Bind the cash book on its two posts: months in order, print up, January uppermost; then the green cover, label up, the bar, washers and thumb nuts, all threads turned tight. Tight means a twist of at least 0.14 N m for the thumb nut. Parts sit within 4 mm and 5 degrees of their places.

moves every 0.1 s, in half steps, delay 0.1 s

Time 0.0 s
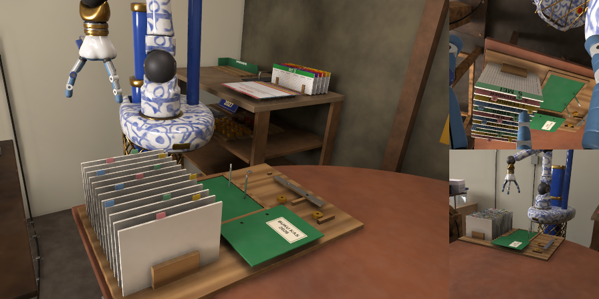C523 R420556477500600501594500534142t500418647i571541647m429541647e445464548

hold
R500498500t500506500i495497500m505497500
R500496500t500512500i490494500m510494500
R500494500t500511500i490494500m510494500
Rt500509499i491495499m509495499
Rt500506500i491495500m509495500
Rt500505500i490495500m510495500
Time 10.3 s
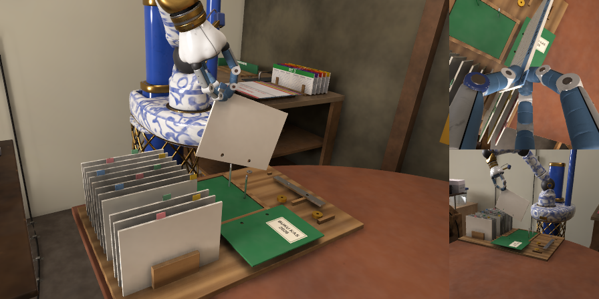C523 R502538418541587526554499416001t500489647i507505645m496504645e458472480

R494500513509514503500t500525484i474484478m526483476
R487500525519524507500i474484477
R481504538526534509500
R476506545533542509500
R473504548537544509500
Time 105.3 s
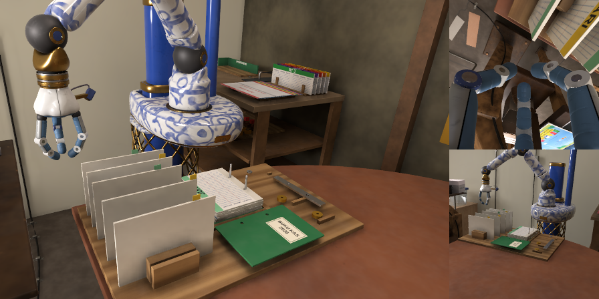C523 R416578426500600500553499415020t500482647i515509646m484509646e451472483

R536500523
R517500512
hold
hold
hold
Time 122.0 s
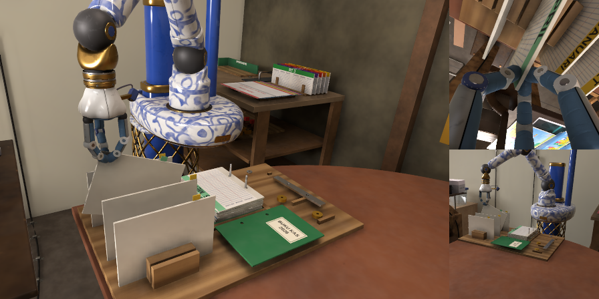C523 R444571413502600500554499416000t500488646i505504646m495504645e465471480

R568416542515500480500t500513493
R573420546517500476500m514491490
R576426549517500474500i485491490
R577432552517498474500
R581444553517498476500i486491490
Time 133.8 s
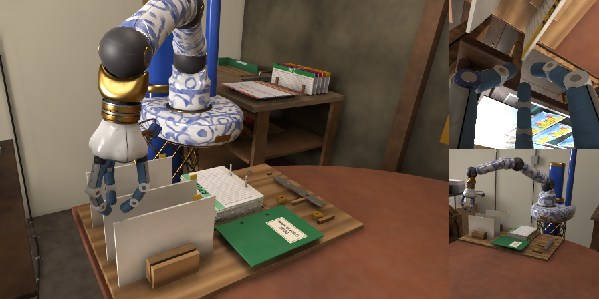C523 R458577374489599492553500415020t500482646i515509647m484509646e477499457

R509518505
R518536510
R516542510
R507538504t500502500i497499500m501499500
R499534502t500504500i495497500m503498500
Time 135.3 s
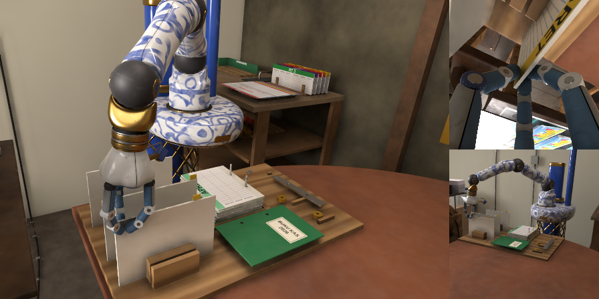C523 R461589375489599492553500415006t500486647i510506646m494504647e479501456

R505462504t500519489i478487484m521487482
R510442508t500517490i481489486m518488485
R520422515t500515492i483490488m516489488e517458523
R531410521501500496500t500514493i484491489m516490488
R547408531505498491500t500513493i485491490m515490489
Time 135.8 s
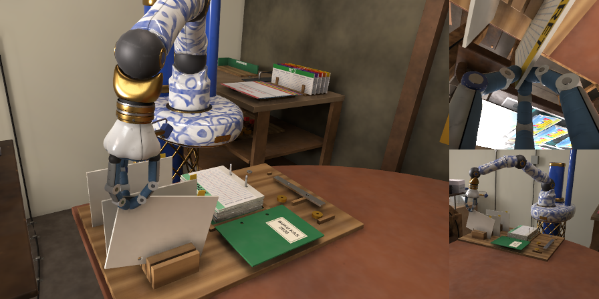C523 R464576377489599492553499415000t500489646i506504645m496504645e481495459

R555412538511498487500i486492490
R565416544515500482500i486492491m514491490
R575420547517500476500t500513494
R578424550517500474500
R577432552518500472500t500512494
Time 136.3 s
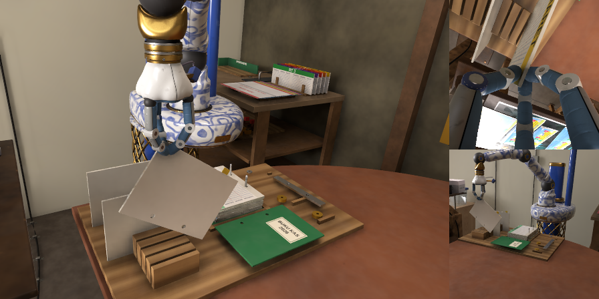C523 R480554388504600501554499416001t500488646i507504645m496504645e483483467

R579444553521500471500m513491490
R581454553521500469500i487492491
R581462553521498469500
R577468552521498471500m513491491
R560476540517500476500
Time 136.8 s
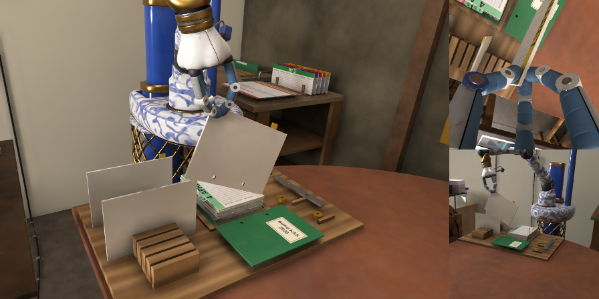C523 R502541402528594517554499416001t500488646i507504645m496504645e482478472

R541484527512500483500
R521492513506500489500
hold
hold
hold
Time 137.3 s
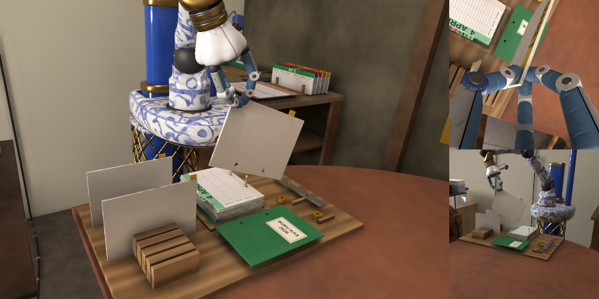C523 R510538407537590523554499416001t500488646i507504645m496504645e482476473

R496500507506506500500t500519489i479488485m520487484
R490500518511514504500t500523485i474485478m525484477
R483502532521526507500t500524484i474485477m526484476
R476502545526536509500i473485477
R472504552533542509500m526483476
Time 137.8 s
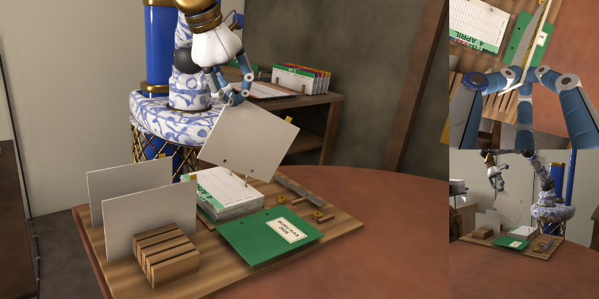C523 R507538411538588527542510410000t500489646i506504645m496504645e482475475

R470504555535542508500
R468506555536542506500
R468504555537542504500
R468506555538542500500
R468506555537542496500
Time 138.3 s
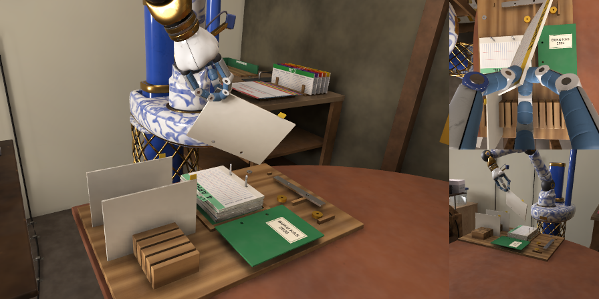C523 R500540426546580538504540409000t500489646i506504645m496504645e479470480

R468512555536542493500
R468516555537540491500e486492510
R468526555537540490500
R468534555536540487500
R466542556535542485500
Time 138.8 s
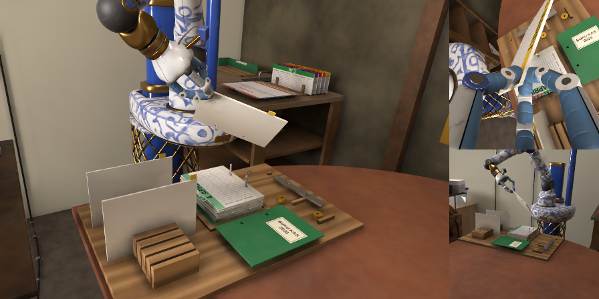C523 R493544441566563540477568430000t500489646i506504645m496504645e475467484

R466550556534542482500
R468556557531540479500
R468560557529540476500
R470562557530540474500
R470566557528540474500
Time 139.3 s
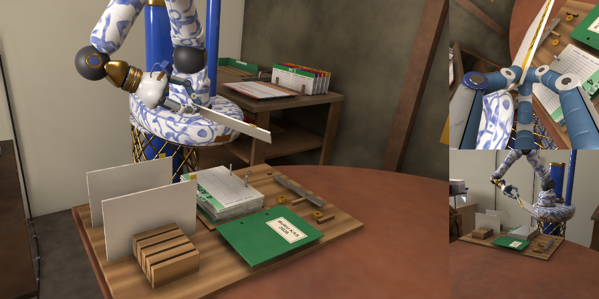C523 R485557455589538525472589463000t500489646i506504645m496504645e465470480

R470574555524540472500
R472580556523540470500
R477586547519540469500
R485588537517540468500e395624466
R493590525515538469500e388632487
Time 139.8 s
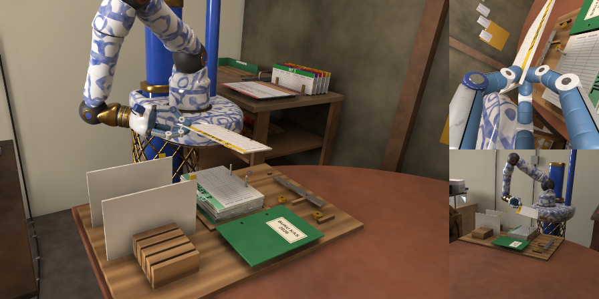C523 R479577468599510494490599491000t500489646i506504645m496504645e445491468

R499588515512536470500e392630507
R502580507510526478500e413614519
R503570503506516487500e446592515
R502552501504508495500
R502536501
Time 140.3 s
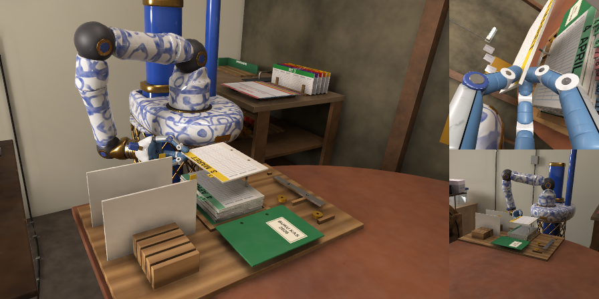C523 R479597470595491471510600500000t500489646i506504645m496504645e421522469

R500518500
R500506500
hold
hold
R500498500498500499500
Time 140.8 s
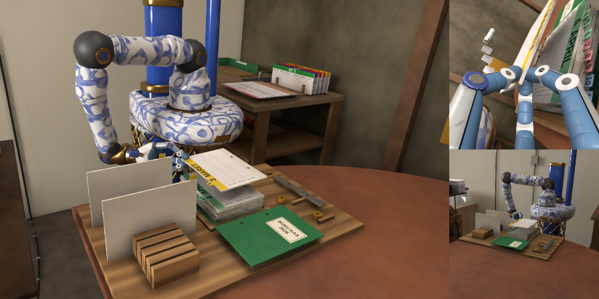C523 R479601470595491470509600500000t500489646i506504645m496504645e420527469

hold
hold
R500502500
R499508502498502499500
R499512502497504501500
R497514501497504501500
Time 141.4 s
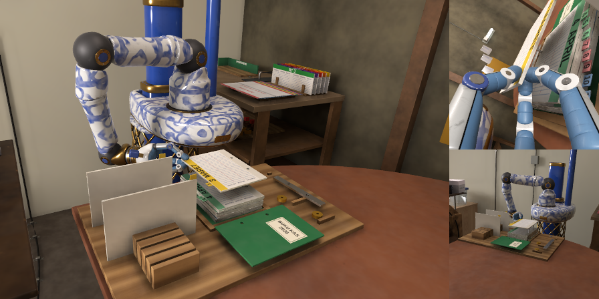C523 R479602470595491469509600499000t500489646i506504645m496504645e420528469

R497514501497502501500
R499514502497502501500
R500512500
R500510500
R500508500
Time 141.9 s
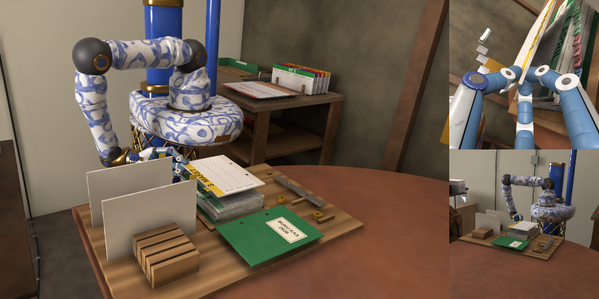C523 R478605470594492468508600497000t500489646i506504645m496504645e419532470

R500508500
hold
hold
hold
R502496501499500504500
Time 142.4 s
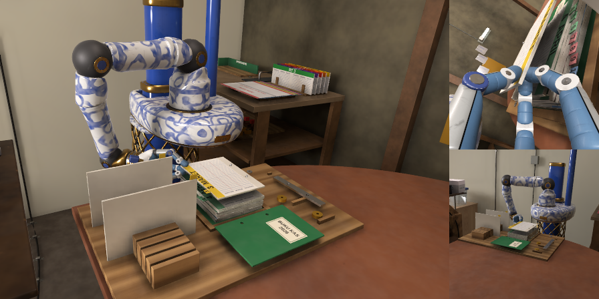C523 R478607470594492468508600497000t500489646i506504645m496504645e418533470

R501494503497500508500
R499492502498500512500
R500490500497500514500t500518489i479488484m521487483
R502492501497500514500t500506497i492495496m508495496
R502494501496502511500t500499500i501500500m499500500
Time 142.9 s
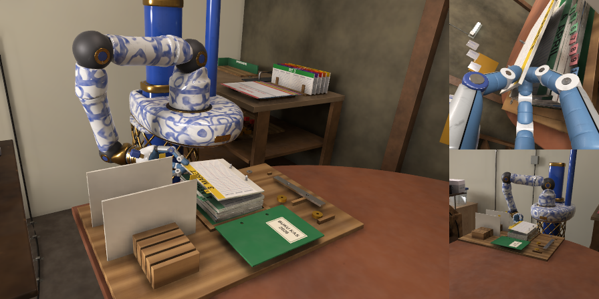C523 R479605470595500467498600496000t500489646i506504645m496504645e419528470

R500498500t500499500i501501500m499501500
R500502500499500502500t500499499i501501499m499501499
Rt500499499i501501499m499501499
Rt500495500i505502500m494503500
R499500502t500495500i506503501m492503501
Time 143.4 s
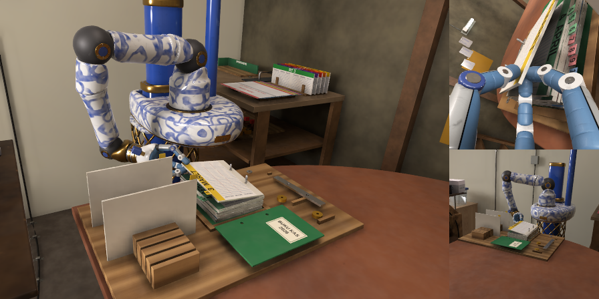C523 R479605470594504467494600494006t500486646i509506645m494506645e420525470

Rt500497500i506503501m492503501
R500500500i505502501
Rt500500501i502500501
R497500501i501500501m498500501
R492500504
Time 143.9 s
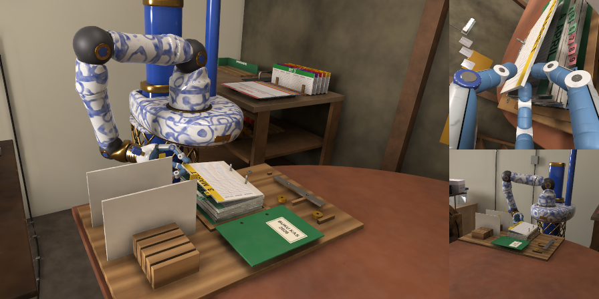C523 R479606470594504467494600494020t500482647i515509646m485510646e420525470

R483498507
R471496509m500499500
R464486513
R459470515499500502500
R459442514496502505500
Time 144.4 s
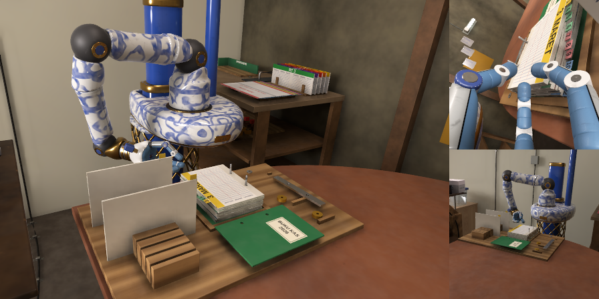C523 R472604473594504467494600494020t500482647i515509647m484509647e418524472

R464408507493506508500
R467390497489504513500
R468390487486498516500
R471412475480484521500
R473444463474470525500
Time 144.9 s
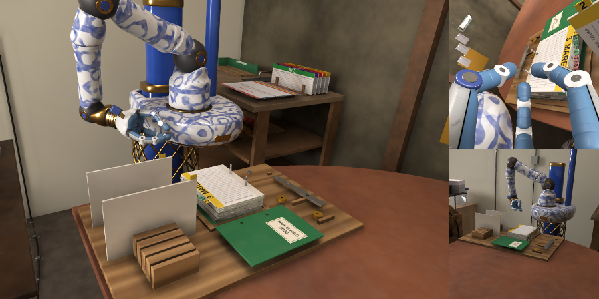C523 R463580473593512465482597486020t500482647i515509647m484509647e422498479

R473470455469458529500
R473482450466454531500
R471488448466452533500
R473490449467452533500
R475490449467452533500
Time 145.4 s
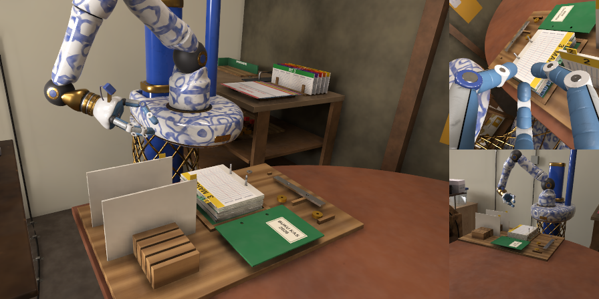C523 R455574462594534496469581450020t500482647i515509647m484509647e434484480

R475490451466452533500
R475490451465450534500
R475488451465452534500
R476488452465452534500
R476490454466452533500
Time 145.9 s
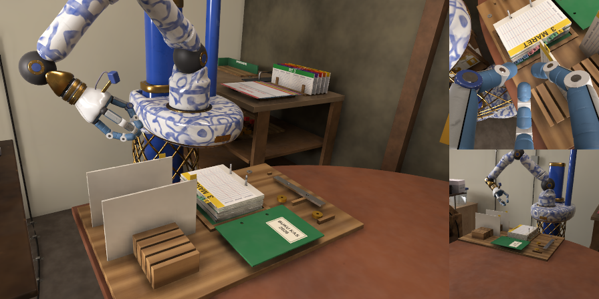C523 R448572450575563520479552417020t500482647i515509647m484509647e444479478

R476490454467452533500
R476490454467452535500
R478488454467452535500
R478490454465450534500
R477490456465450534500
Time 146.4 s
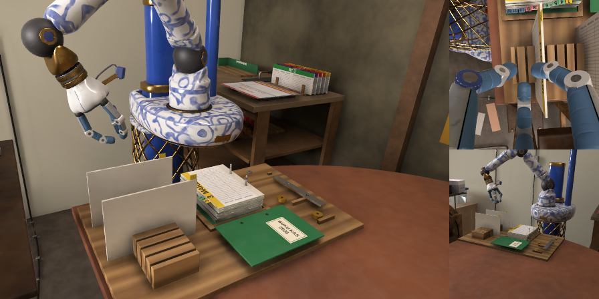C523 R440571438542588523509522403020t500482647i515509647m484509647e453474480

R475490455467452535500
R476494458467454533500
R476500458468456531500
R478512461474464527500
R481528464483476519500
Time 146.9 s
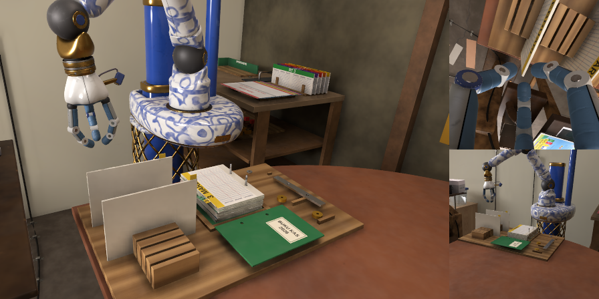C523 R433570426507600506546502411020t500482647i515509647m484509647e461468484

R485540470490486511500
R489538477
R493526489
R497512497
hold
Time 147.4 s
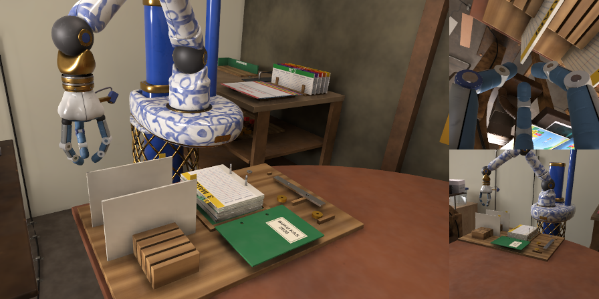C523 R429578419500600500554500416020t500482647i515509647m484509647e461471481

hold
R511516506
R518534508e511506491
R516542508
R508540503t500504500i497498500m503498500
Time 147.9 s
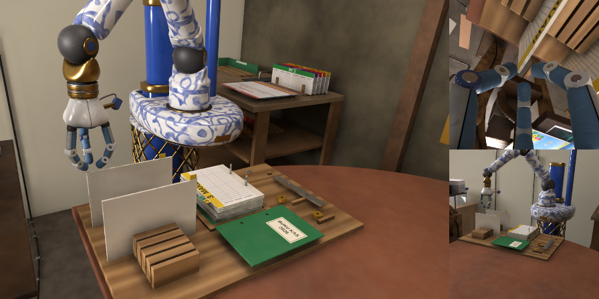C523 R432583420500600500554500416020t500482647i515509647m484509647e461472480

R500532500t500506500i496497500m505497500
R500526500t500506500i495497500
R500516500t500506500i495497500m505497500
R499510502t500506500i495497500m505497500
R500504500t500501499i497498499m505497499
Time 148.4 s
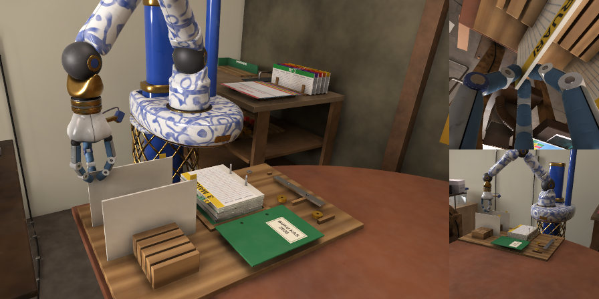C523 R432589421500600500554500416008t500488648i510506647m489506647e461475476

Ri500499499m506496499
Rt500507496i494495496m506495496
Rt500518492i483489489m516490489
Rt500526485i473484480m524484479
R500492500t500524486i477485482m522484481
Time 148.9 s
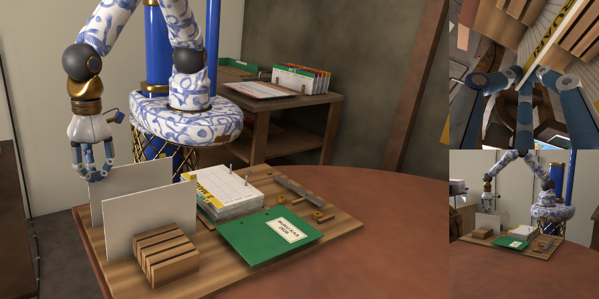C523 R432590421500600500554500416001t500490647i506505646m494505646e461475476

R502482501t500520489i481486485m519485484
R505462504t500518490i483486487m517486486
R510442508t500517490i484487488m516487487
R521420513501500498500t500517491i485487489m515487488
R531410521501500496500t500516491i486488489m514487489
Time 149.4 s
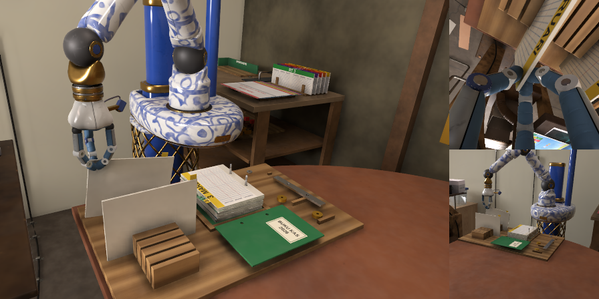C523 R433581422500600500554499416001t500491647i506505646m495505646e462471480

R545408530505500491500i485489489m513487490
R557412538511500487500m515489489
R567416544513500481500
R573420546517500476500
R576424549517498474500t500516492
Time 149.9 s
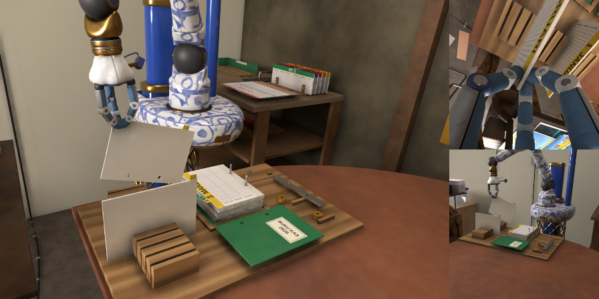C523 R448558431510599505553499415001t500490647i506505646m495505646e468461494

R578432550517498476500
R581444553514500477500t500515492i485490490m514489490
R583454554513500479500
R583462554513500481500
R578466550513500481500
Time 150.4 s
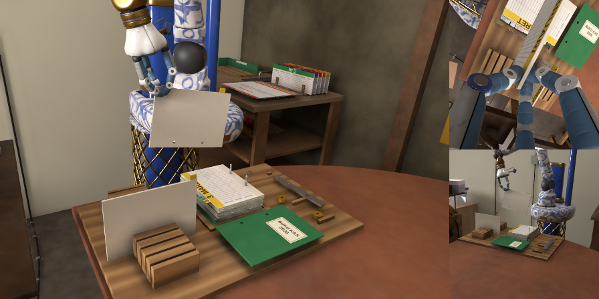C523 R469543444528594517554499416001t500490647i506506646m495505646e471456506

R562474540512500485500
R541484527508500490500
R521492512
R507498504
Ri486490490
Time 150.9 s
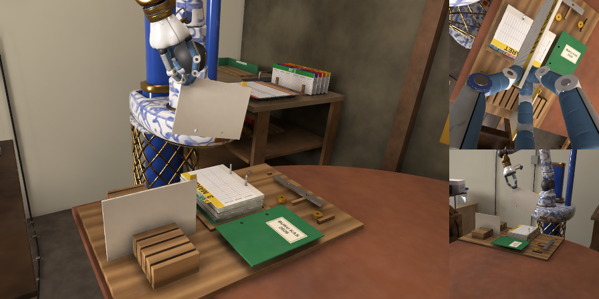C523 R481538452536591522553499415001t500490647i506506646m495505646e473454513

R500500500501500498500
R500498500503500499500t500518490i483488487m517488487
R499498502506506500500t500525483i474483477m525483477
R499500504511514504500t500527482i473482475m527482475
R499504510521526507500
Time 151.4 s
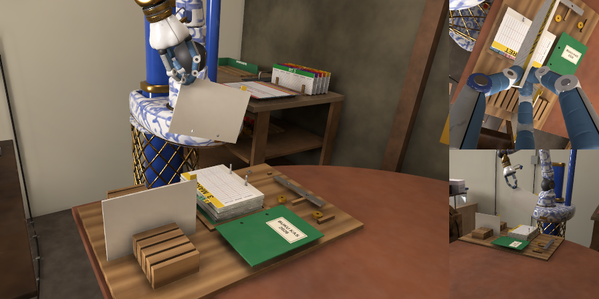C523 R481538452537590523552501415000t500491647i506505646m495505646e473454513

R498504512528536510500
R495504513535542510500
R495504515538544507500
R497506516539544505500
R495506515540542501500
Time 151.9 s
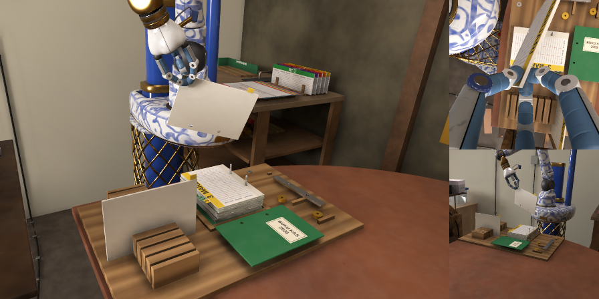C523 R480539456540584536518531407000t500491647i505505645m495505645e472455508

R495508515540542499500
R495512515540542495500
R494518517539542492500
R494524517537542490500
R492536516538542488500
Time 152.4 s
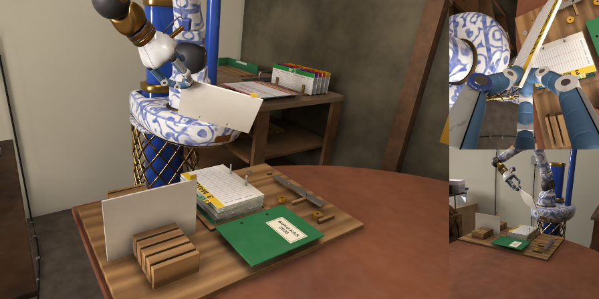C523 R479542461558568544486562423000t500491647i505505645m495505645e470459499

R492546516537542483500
R494554517536540481500
R494560517535540478500
R493564519534540476500
R493568519532542475500
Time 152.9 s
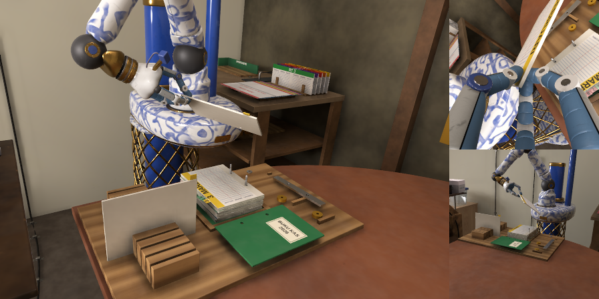C523 R479555465583543537476586455000t500491647i505506645m495505645e462467486

R493574519529542472500
R495580520527540469500
R496588518526540469500
R499594516524540468500
R502596513520540467500
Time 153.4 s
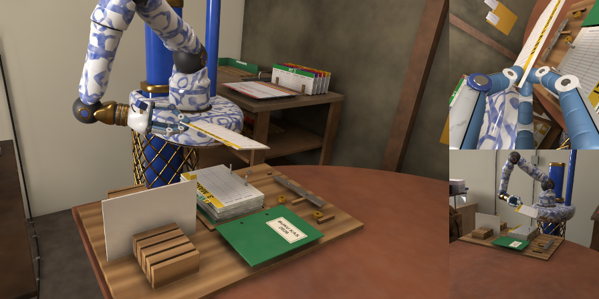C523 R478575468599511509490599486000t500491647i505506645m495505645e445488470

R504594512517536470500e410642486
R504588508512528477500e418622506
R503576503508520484500
R502558501
R502538501
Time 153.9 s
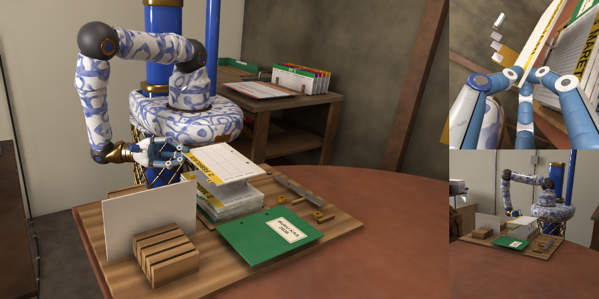C523 R479597470598488484511599498000t500491647i505506645m495505645e424522467

R500520500
hold
hold
hold
R500504500497498501500
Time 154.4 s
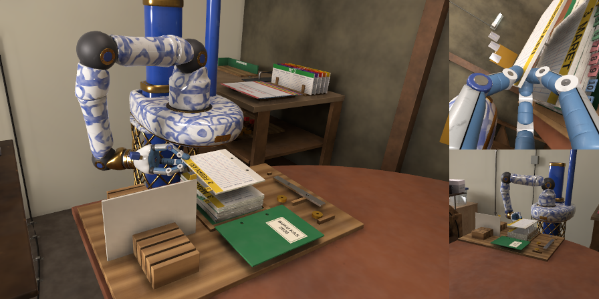C523 R479601470598489484511599498000t500491647i505506645m495505645e423527467

R498510499496496501500
R498514499495496502500
R500516500493494502500
R500516500
R500516500
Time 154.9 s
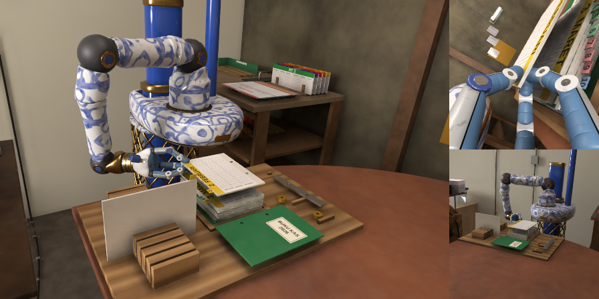C523 R479604470599490488509599494000t500491647i505506645m495505645e423529466

R499512502
R500508500
R500504500
hold
hold
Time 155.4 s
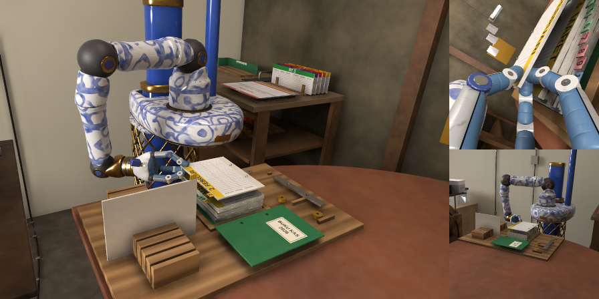C523 R479606470599490488509599494000t500491647i505506645m495505645e423532466

hold
R500496500499500504500
R500492500497500509500
R502488501495500513500
R501486503497500516500t500521488i479485483m521486483
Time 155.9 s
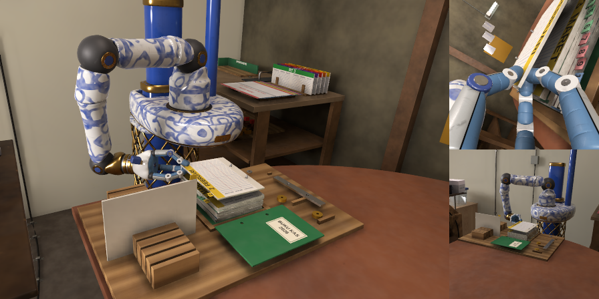C523 R479606470599495488504600493000t500491647i505506645m495505645e424530466

R502488501497502514500t500507496i492495495m508495495
R500490500496502511500t500499500i501500500m499500500
R500496500t500499500i501501500m499501500
R500502500t500499500i501501500m499501500
R500504500t500499499i502501499m499501499
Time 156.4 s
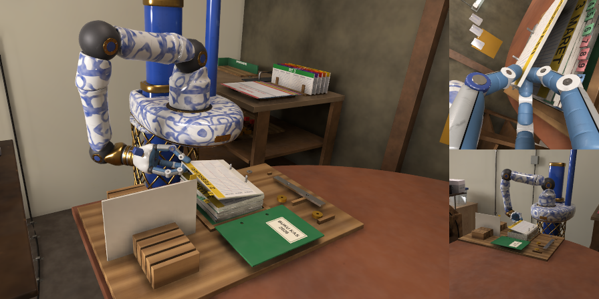C523 R479604470599504487494599491005t500488648i507507646m493507646e425521466

Rt500495499i505502500m496502500
Rt500493499i507502500m493502500
Rt500495500i508501501m493502501
Ri508500501
R496498501i506500501m497500500
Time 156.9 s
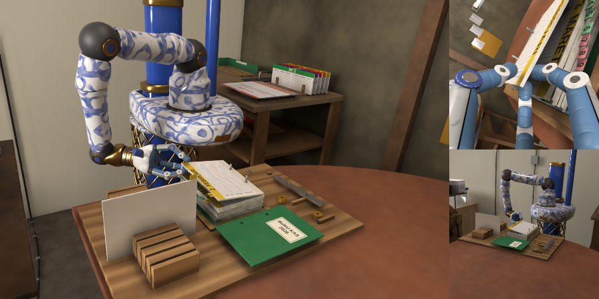C523 R479604470599504487495599491018t500482647i514510646m487509646e425522466

R490498503
R480498508
R471498511i501499500
R461486514499502502500i500498500
R458468517499506502500i498499500
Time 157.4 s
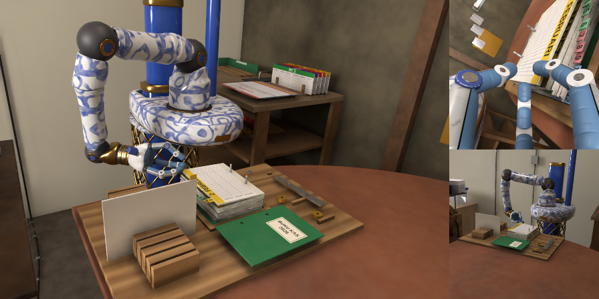C523 R474604472599504487495599491022t500482647i519510647m484509646e424522467

R459436514496514505500i497500500
R463404509495524509500
R468390495492526512500
R472396482487518514500
R479422461478498520500
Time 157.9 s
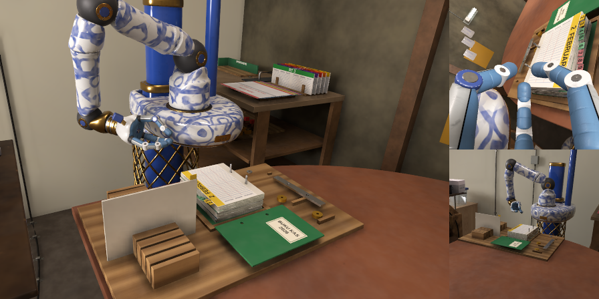C523 R464583473595511470485598487021t500482647i516509647m484509646e422501477

R483452444470476526500
R487476428467460529500
R488486424466454531500
R491488423466452533500
R490488425466452533500
